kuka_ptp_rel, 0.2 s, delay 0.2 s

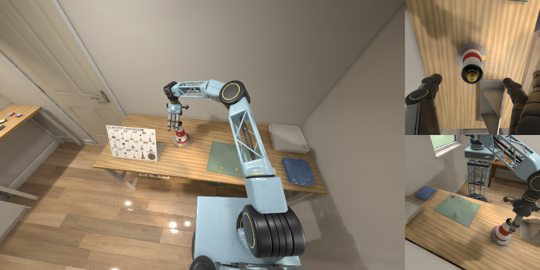R joints -5 72 57 65 122 -71 67, 799 434 302, -1 0 -100, -99 16 1, 141, tips 0 -82 178, 30 124 157, 0 82 180, -30 124 157. Torso joints 740. Camera 16 206 1085, 63 2 -78, 3 -100 0

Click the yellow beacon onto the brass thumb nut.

PTP_REL {A1 0.16, A2 -0.32, A3 0.13, A4 0.22, A5 0.13, A6 -0.17, A7 0.01}
GRIP(152.3)
SET_thumb({thumb_x 0.0, thumb_y 1.8, thumb_z 0.3})
SET_middle({middle_x 0.0, middle_y -1.5, middle_z 0.0})
